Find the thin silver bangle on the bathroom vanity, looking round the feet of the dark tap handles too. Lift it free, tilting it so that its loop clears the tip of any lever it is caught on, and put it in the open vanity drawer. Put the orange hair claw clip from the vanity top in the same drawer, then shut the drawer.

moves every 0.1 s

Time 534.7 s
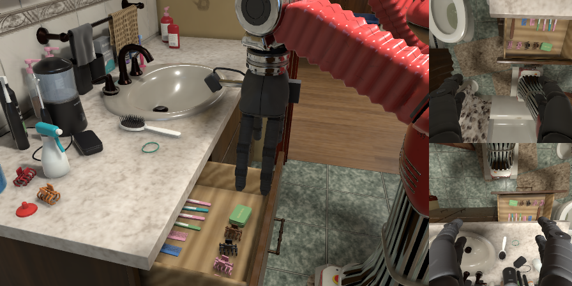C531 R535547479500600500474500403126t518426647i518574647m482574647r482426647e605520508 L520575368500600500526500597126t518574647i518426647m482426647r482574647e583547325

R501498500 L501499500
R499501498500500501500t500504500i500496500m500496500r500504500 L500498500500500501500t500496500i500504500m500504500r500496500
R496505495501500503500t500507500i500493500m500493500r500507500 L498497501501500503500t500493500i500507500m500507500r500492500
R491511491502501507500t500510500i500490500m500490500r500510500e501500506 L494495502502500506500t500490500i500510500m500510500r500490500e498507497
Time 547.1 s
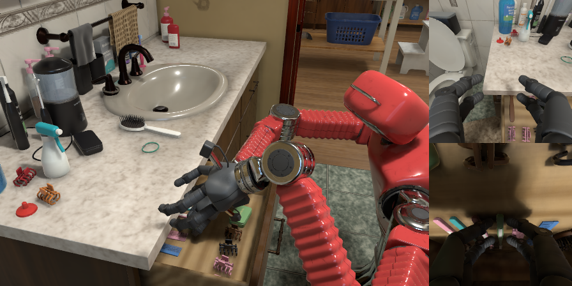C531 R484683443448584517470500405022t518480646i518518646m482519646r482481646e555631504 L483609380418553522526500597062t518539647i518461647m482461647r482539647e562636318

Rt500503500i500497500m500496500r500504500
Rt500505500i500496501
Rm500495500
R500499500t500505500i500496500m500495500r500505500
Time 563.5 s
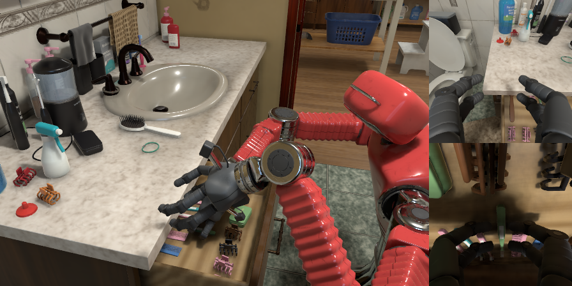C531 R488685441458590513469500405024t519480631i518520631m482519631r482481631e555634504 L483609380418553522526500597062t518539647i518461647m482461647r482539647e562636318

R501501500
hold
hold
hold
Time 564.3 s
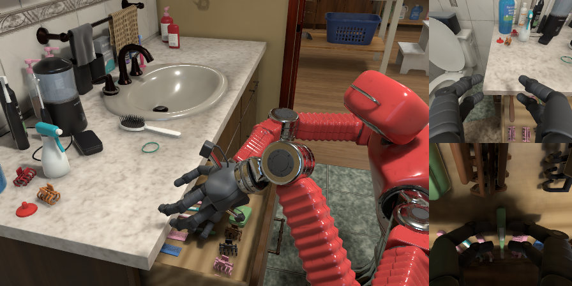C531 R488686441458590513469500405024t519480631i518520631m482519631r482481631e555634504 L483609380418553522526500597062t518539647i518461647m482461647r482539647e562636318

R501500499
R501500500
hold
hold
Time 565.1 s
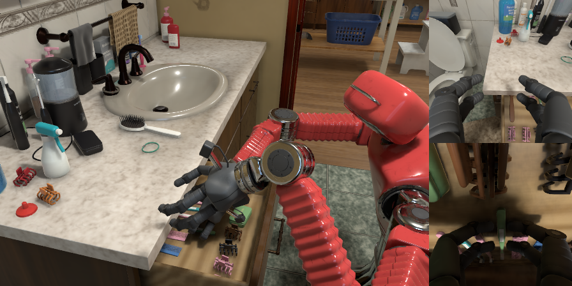C531 R488687441458590513469500405017t519484631i518517631m482516631r482484631e555634504 L483609380418553522526500597062t518539647i518461647m482461647r482539647e562636318

Rt500503500i500495500m500495500r500505500
Rt500503500i500495500m500495500r500505500
Rt500503500i500495500m500495500r500505500
Rt500503500i500495500m500495500r500505500
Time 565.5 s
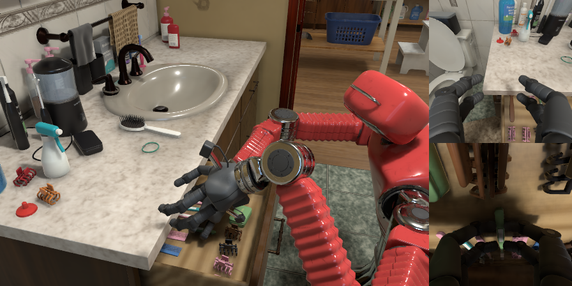C531 R488686441458590513469500405010t519487631i518513631m482511631r482489631e555634504 L483609380418553522526500597062t518539647i518461647m482461647r482539647e562636318

R500499500t500498500i500500499m500495500r500505500
R500500500m500495500r500505500
Rt500501499i500498499m500499499r500501499
Rt500505498i500494498m500497497r500503497
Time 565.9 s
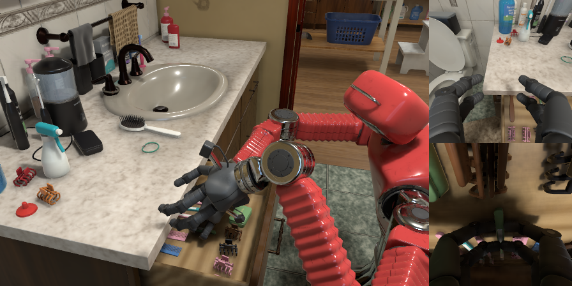C531 R488687441458590513469500405011t519486631i518512630m482507631r482493631e555635504 L483609380418553522526500597062t518539647i518461647m482461647r482539647e562636318

Ri500493498m500496497r500504497
R501499500t500505498i500493497
hold
R501500500
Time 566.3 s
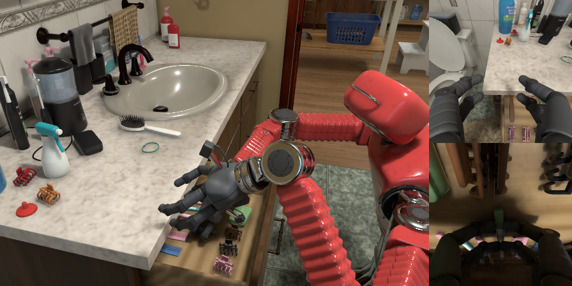C531 R488687441458590513469500405009t519487631i518511630m482506630r482494629e555635504 L483609380418553522526500597062t518539647i518461647m482461647r482539647e562636318

hold
hold
hold
hold
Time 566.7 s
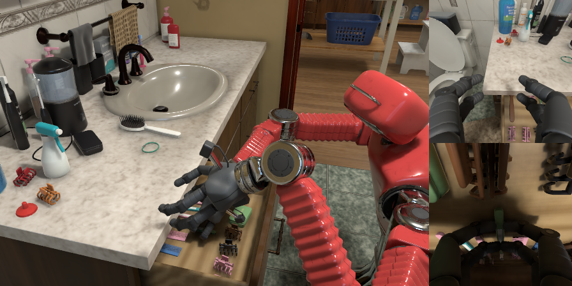C531 R488687441458590513469500405009t519487630i518511630m482506630r482494629e555635504 L483609380418553522526500597062t518539647i518461647m482461647r482539647e562636318

R500499500
hold
hold
hold
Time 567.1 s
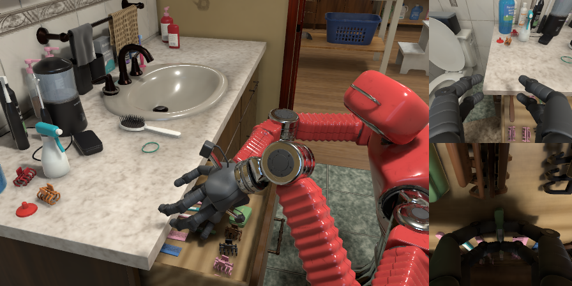C531 R488687441458590513469500405009t519487630i518511630m482506630r482494629e555635504 L483609380418553522526500597062t518539647i518461647m482461647r482539647e562636318

hold
hold
hold
hold
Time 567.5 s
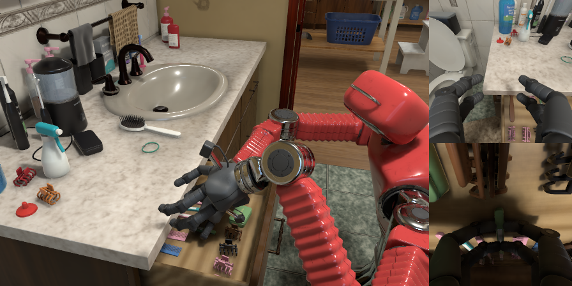C531 R488687441458590513469500405009t519487630i518511630m482506630r482494629e555635504 L483609380418553522526500597062t518539647i518461647m482461647r482539647e562636318

hold
R501498500
R501495500
R501492500
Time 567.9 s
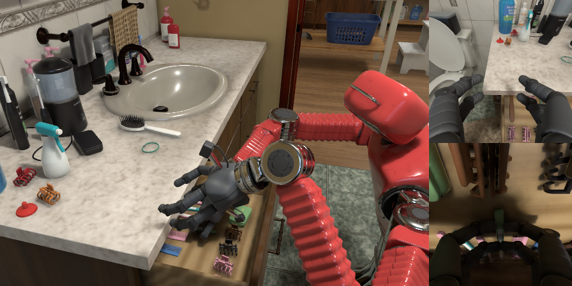C531 R488686441458590513469500405009t519487631i518511631m482506630r482494629e555634504 L483609380418553522526500597062t518539647i518461647m482461647r482539647e562636318

R500489499
R500489499
R501489500
R501491500
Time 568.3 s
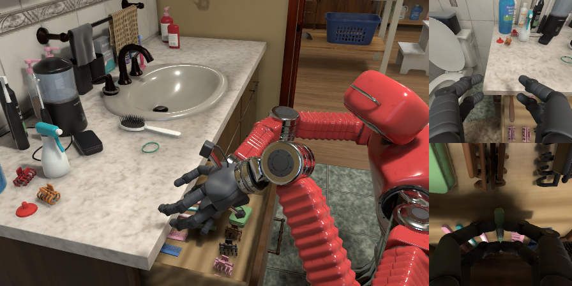C531 R489682441458590513469500405009t519487631i518511631m482506630r482494629e555633503 L483609380418553522526500597062t518539647i518461647m482461647r482539647e562636318

R500493500
hold
hold
hold
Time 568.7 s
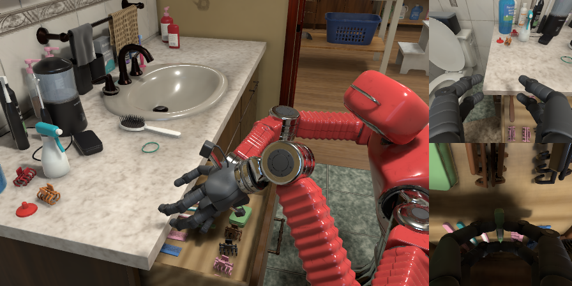C531 R488681441458590513469500405008t519487631i518511631m482506630r482494629e555632503 L483609380418553522526500597062t518539647i518461647m482461647r482539647e562636318

Rt500506497i500489494m500493496r500507496
Rt500509495i500485491m500488493r500512493
Rt500510495i500484490m500487492r500513492
Rt500511494i500483490
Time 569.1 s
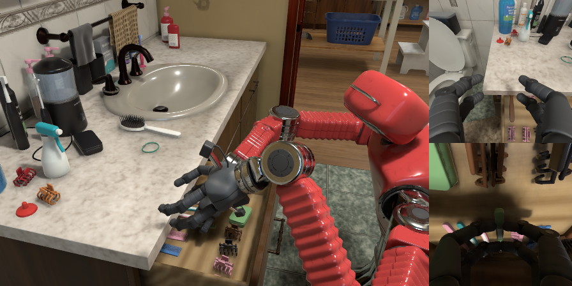C531 R488681441458590513469500405008t519487631i518511631m482506630r482494629e555632503 L483609380418553522526500597062t518539647i518461647m482461647r482539647e562636318

R501498500m500486491
hold
hold
R500497500
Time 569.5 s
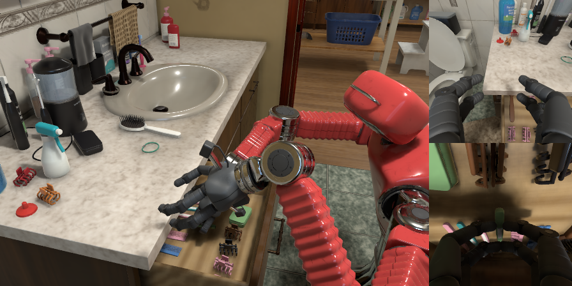C531 R488681441458590513469500405008t519487631i518511631m482506630r482494629e555632503 L483609380418553522526500597062t518539647i518461647m482461647r482539647e562636318

R500495500
R501493500
R501493500
R500493500
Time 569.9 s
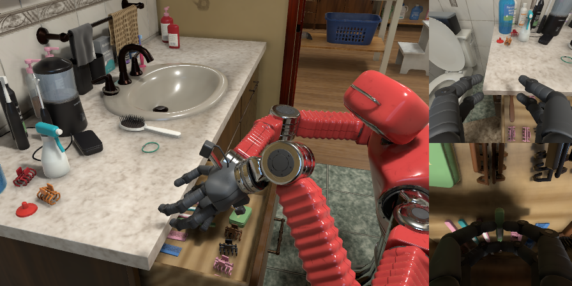C531 R488679441458590513469500405008t519487631i518511631m482506630r482494629e555631503 L483609380418553522526500597062t518539647i518461647m482461647r482539647e562636318

R500493500
R501493500
hold
hold
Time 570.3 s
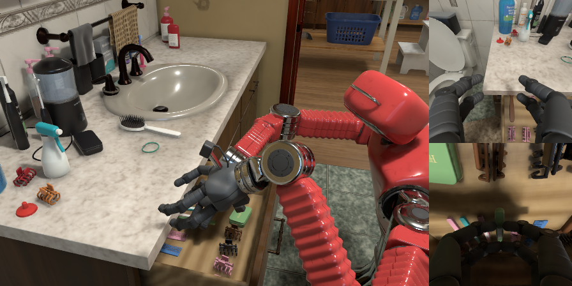C531 R488677441458590513469500405008t519487631i518511631m482506630r482494629e555630503 L483609380418553522526500597062t518539647i518461647m482461647r482539647e562636318

hold
hold
hold
R500500500t500509495i500485491m500489493r500511494
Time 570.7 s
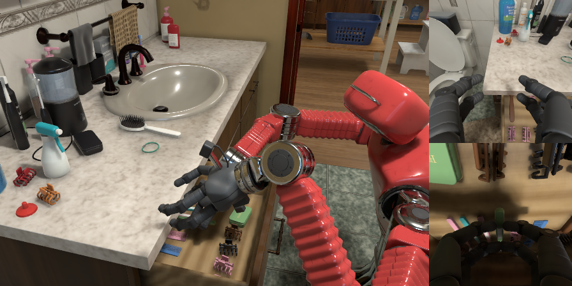C531 R488677441458590513469500405008t519487631i518511631m482506630r482494629e555630503 L483609380418553522526500597062t518539647i518461647m482461647r482539647e562636318

R499502500t500507496i500488492m500492495r500508495
R498505500501500501500t500506497i500489494m500493496r500507496
R497507501t500505498i500490495m500494497r500506497
R497508501i500491495m500495497r500505497
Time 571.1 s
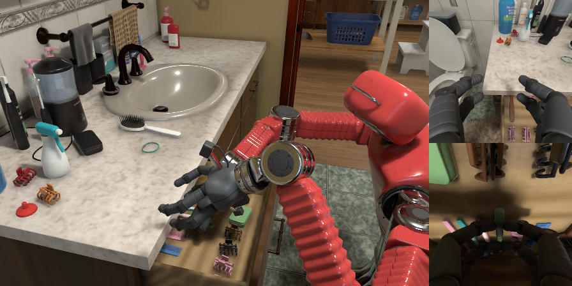C531 R487681441458590514469500405008t519487631i518511631m482506630r482494630e555632503 L483609380418553522526500597062t518539647i518461647m482461647r482539647e562636318

R497508501500500501500t500504498m500496498r500504498
R498508501500500502500i500492496
R498508501i500493496
R499506501m500497498r500503498
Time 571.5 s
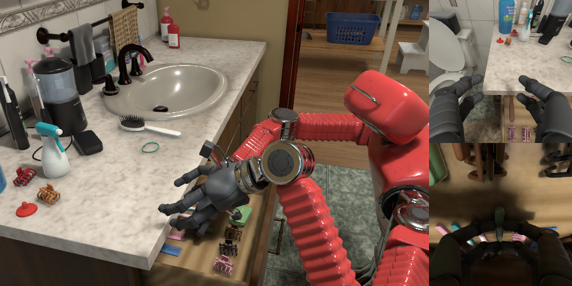C531 R486685442456589514469500405008t519487631i518511631m482506630r482494630e555634503 L483609380418553522526500597062t518539647i518461647m482461647r482539647e562636318

R500505500
R500503500
R500502500
hold
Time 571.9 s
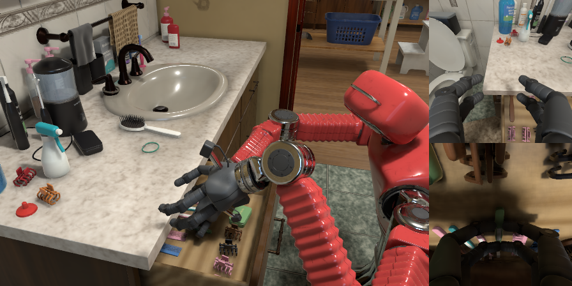C531 R486686442456589514469500405008t519487631i518511630m482506630r482494630e555635503 L483609380418553522526500597062t518539647i518461647m482461647r482539647e562636318

Ri501494497
hold
hold
R502499499
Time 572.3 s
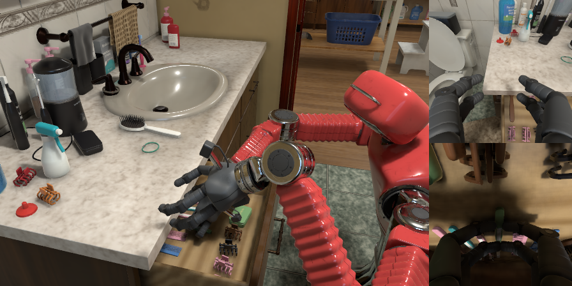C531 R486686442456589514469500405008t519487631i518511630m482506630r482494630e555635503 L483609380418553522526500597062t518539647i518461647m482461647r482539647e562636318

R503498499
R505498498500500499500
R508497497500500498500
R510497496499500497500
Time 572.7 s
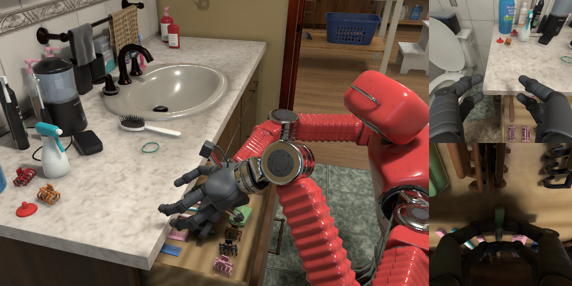C531 R488686441458590514469500405008t519487631i518511631m482506630r482494630e555635503 L483609380418553522526500597062t518539647i518461647m482461647r482539647e562636318

R510498497499500496500e501497502
R510499497499500496500
R510499497499500496500
R508500497499500497500
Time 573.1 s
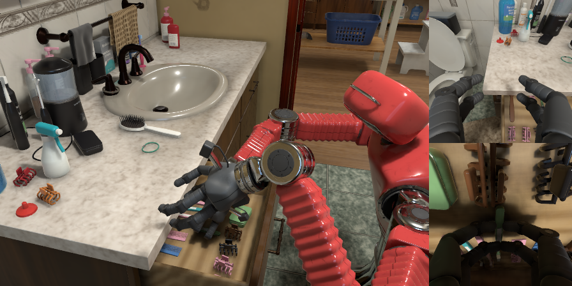C531 R492686439464592512469500405008t519487631i518511631m482506630r482494630e555634503 L483609380418553522526500597062t518539647i518461647m482461647r482539647e562636318

R504500499499500498500
hold
hold
Rt500503499i501495498m500498499r500502499
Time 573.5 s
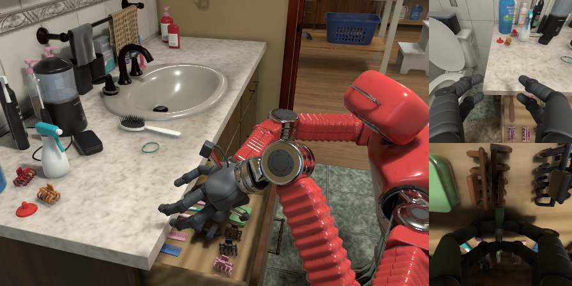C531 R493686439465593511469500405008t519487631i518511631m482506630r482494630e555635503 L483609380418553522526500597062t518539647i518461647m482461647r482539647e562636318

Rt500501500i500498500m500499500r500501500
Rt500499500i500501500m500501500r500499500
hold
Rt500499500i500502500
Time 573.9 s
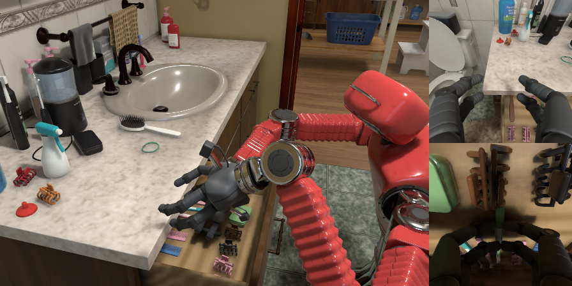C531 R493686439465593511469500405010t519486632i518512631m482507630r482492630e555635503 L483609380418553522526500597062t518539647i518461647m482461647r482539647e562636318

R501499500t500499500m500501500r500499500
Rt500496500i500504500m500503500r500497500
Rt500494499i500506500m500509500r500491500
Rt500494499i500507499m500512500r500489500
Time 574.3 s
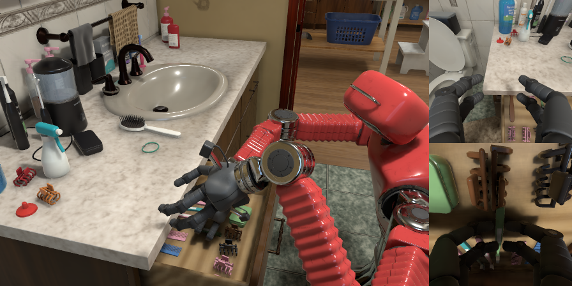C531 R493686439465593511469500405019t519481631i518516631m482512630r482487630e555635503 L483609380418553522526500597062t518539647i518461647m482461647r482539647e562636318

Rt500497499
Ri500503500
Rt500501500
hold
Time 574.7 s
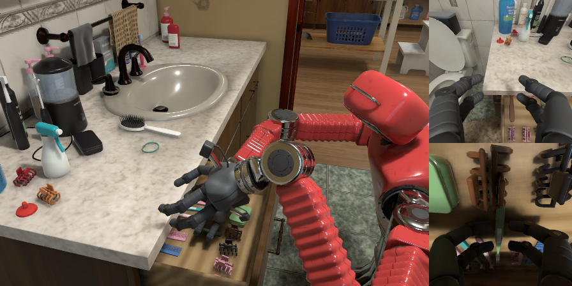C531 R493686439465593511469500405024t519480631i518520631m482520630r482481630e555635504 L483609380418553522526500597062t518539647i518461647m482461647r482539647e562636318

hold
hold
hold
hold
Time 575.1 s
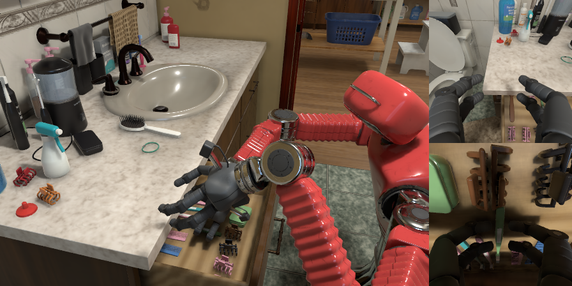C531 R493686439465593511469500405024t519480631i518520631m482520630r482481630e555635504 L483609380418553522526500597062t518539647i518461647m482461647r482539647e562636318

R499498500500500501500
R497498501
R494498503501501502500
R492498504502502503500
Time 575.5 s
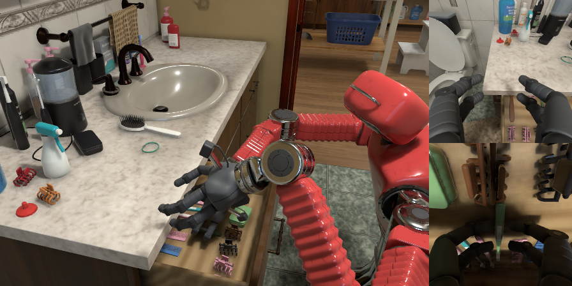C531 R491686440463592513468500405024t519480631i518520631m482520630r482481630e555635503 L483609380418553522526500597062t518539647i518461647m482461647r482539647e562636318

R490498505502502504500
R489498505501502505500
R491499504501501504500
R493499503501501503500
